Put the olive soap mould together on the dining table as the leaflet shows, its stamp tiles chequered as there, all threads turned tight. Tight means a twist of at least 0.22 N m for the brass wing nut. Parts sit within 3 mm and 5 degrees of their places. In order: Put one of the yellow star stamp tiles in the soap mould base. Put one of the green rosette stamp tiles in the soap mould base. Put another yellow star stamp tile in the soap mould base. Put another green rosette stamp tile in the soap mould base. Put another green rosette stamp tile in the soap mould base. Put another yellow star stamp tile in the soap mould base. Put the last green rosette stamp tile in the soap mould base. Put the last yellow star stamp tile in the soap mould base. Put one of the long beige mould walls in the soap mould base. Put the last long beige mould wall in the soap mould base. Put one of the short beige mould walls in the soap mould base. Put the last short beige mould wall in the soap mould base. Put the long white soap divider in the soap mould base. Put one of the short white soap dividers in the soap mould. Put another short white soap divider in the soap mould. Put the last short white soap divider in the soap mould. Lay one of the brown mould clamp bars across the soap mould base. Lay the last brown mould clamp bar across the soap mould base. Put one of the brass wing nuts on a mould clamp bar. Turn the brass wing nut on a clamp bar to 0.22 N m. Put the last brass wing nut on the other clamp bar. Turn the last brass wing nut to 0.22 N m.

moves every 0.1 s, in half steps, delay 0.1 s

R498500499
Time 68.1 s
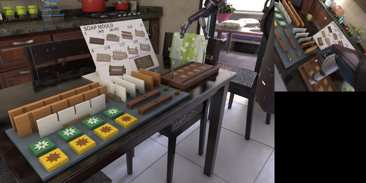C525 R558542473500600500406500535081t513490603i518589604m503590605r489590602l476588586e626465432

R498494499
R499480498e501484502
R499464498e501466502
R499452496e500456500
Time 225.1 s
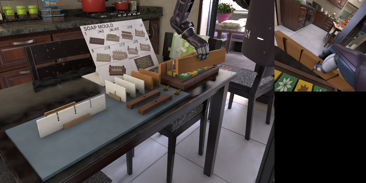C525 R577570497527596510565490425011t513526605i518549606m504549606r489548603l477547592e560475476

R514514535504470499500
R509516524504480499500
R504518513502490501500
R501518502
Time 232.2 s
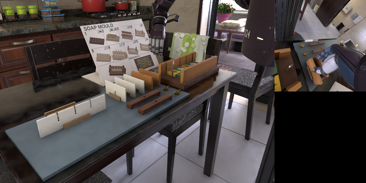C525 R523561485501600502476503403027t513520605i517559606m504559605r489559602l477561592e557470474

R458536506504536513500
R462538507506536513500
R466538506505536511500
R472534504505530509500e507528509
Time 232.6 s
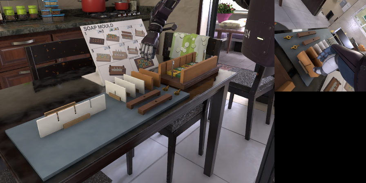C525 R513569487494600505451501413027t513520605i517559606m504559605r489559602l477561592e559477476

R478530504504522507500e506526507
R490526503504512505500e504526507
R498520501
R499514498
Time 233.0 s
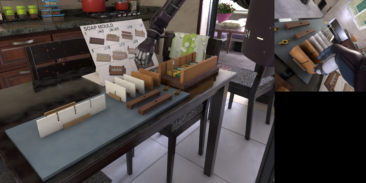C525 R508575488490599508437500422027t513520605i517559606m504559605r489559602l477561592e560482478

R501508498
hold
R501500498
hold
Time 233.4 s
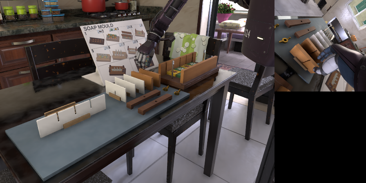C525 R508578488489599509437500422027t513520605i517559606m504559605r489559602l477561592e560484478

hold
R499510498
R499520496
R499524496
R499524498t500506500i500494500m500494500r500495500l500495500
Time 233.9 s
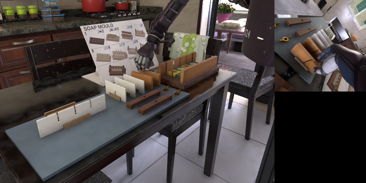C525 R508581488489599509437500422027t513520605i517559606m504559605r489559602l477561592e560487478

R502520499
R502514499t500505500i500494500m500494500r500495500l500495500
R501506498t500505500i500493500m500494500r500495500l500495500
Rt500505500i500494500m500494500r500495500l500495500
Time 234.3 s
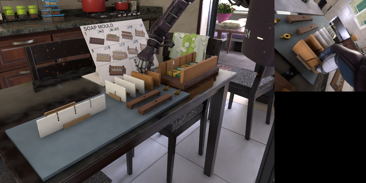C525 R508585488489599509437500422015t513525605i517552606m504552606r489554602l477556592e560490479

Rt500505500i500493500m500494500r500495500l500495500
Rt500501499i500498499m500494499r500495500l500495500
Rt500505498i500496498m500499499r500492500l500492500
Rt500511497i500494498m500499499
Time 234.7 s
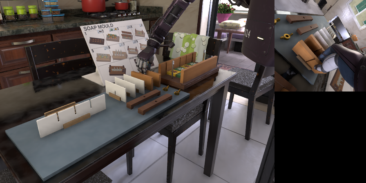C525 R508585488489599509437500422009t513526605i518548606m503547606r489546602l477548592e560490479

Rt501513496i500494498m500499499
hold
Rt500511497
R499486498r501496498
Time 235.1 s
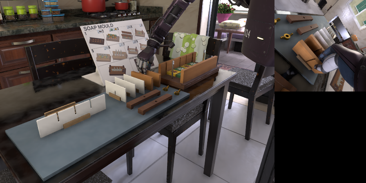C525 R508585488489599509437500422008t513527605i518548606m503547606r489545603l477544592e560490479

R501472498
R501458498
R505448496
R519432501
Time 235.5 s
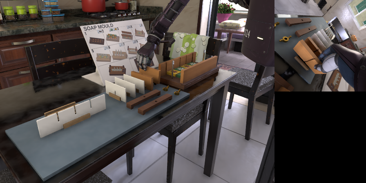C525 R509577488489599509437500422008t513527605i518548606m503547605r489544602l477543592e561483478

R537420506499500498500
R554418516497500497500
R565426523496498495500
R575438530496498495500
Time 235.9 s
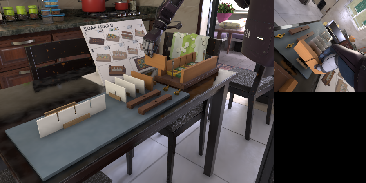C525 R519561491490599508437500422008t514527605i518548606m503547605r489544602l477543592e566468475

R580452533496498493500
R581480529493496490500
R579506523492496488500
R560528514495498491500
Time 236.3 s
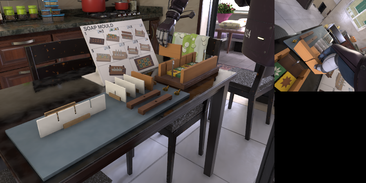C525 R534555497495600504438500421008t514527605i518548606m503547605r489544602l477543592e570465474

R535538505498498494500
R512532499
R503520497
R499510498
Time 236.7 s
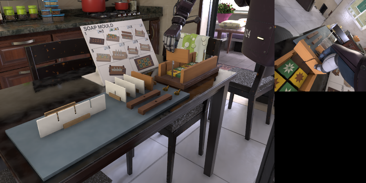C525 R541562499498600502439501421008t514527605i518548606m503547605r489544602l477543592e571470476

R499506498
hold
hold
hold
R499502496501500498500
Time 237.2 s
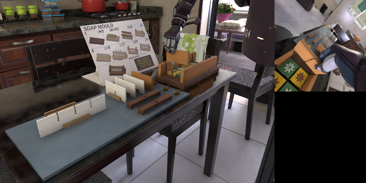C525 R541563499498600503439501421008t514527605i518548606m503547605r489544602l477543592e571471476

R499506496503498497500
R499508496503496497500
R499508496
R499508496502498499500
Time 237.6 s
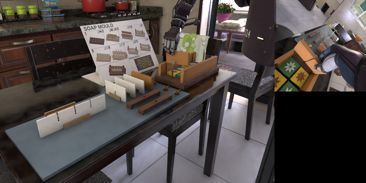C525 R541565499500600504441504420008t514527605i518548606m503547605r489544602l477543592e571471476

R499508498502500499500
R496506499
R494502502500498500500
R494500500
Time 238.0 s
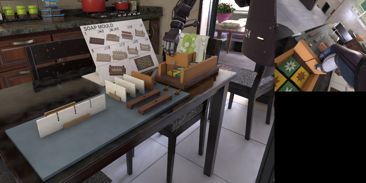C525 R540566499500600505441504420008t514527605i518548606m503547605r489544602l477543592e571473477

R493498498502496499500
R495498497502496501500t498511497
R497498497
R498500499501500502500
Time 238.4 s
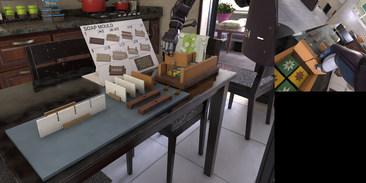C525 R539566499500600506443505418008t514527605i518548606m503547605r489544602l477543592e570473477

R499500502502500501500
R501502502503500503500
R502502499503498503500
R503502497
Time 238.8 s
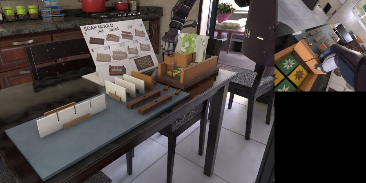C525 R539567500498600507443505418008t513527605i518548606m503547605r489544602l477543592e571474477

R503500495502498501500
R502500493503500503500
R502502493
R503502495502500501500
